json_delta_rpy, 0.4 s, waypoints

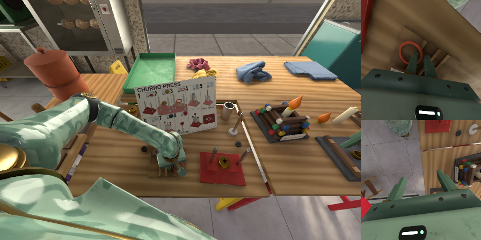R 397 -294 354, 0 0 -100, 87 50 0, 79. L 326 161 18, 0 0 -100, -67 75 0, 18. Base. Head 24 49. Camera 126 31 629, 59 26 -76, 40 -91 0

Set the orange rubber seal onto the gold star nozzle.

{"right": {"position": {"x": 0.4, "y": 0.3, "z": 0.0}}, "left": {"position": {"x": -0.6, "y": 0.0, "z": -1.7}, "rotation": {"roll": 0.3, "pitch": 0.2, "yaw": -0.7}, "grip": 0.00}, "base": {"forward": 0.0, "left": 0.1, "turn_left": 0.0}}
